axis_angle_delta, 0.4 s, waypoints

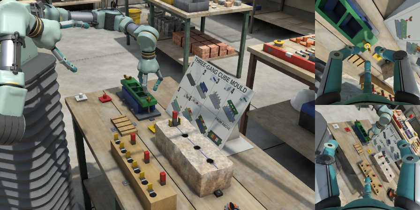R 358 -69 466, 19 79 -58, 97 -23 2, 142, tips 0 -82 147, 71 41 147, -71 41 147. L 511 318 147, 0 0 -100, 88 47 0, 41, tips 0 28 147, 25 -14 147, -25 -14 147. Base. Camera 882 -1011 831, -21 85 -49, 97 24 0

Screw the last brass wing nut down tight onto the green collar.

right position: 0.0 0.0 0.0
left position: 0.0 0.4 -4.6; rotation: -0.01 0.02 -1.00 3.9; gripper: 4.2; thumb: 0.0 0.0 0.0; index: 0.1 0.0 0.0; middle: 0.0 0.0 0.0
base: 0.0 0.0 0.0
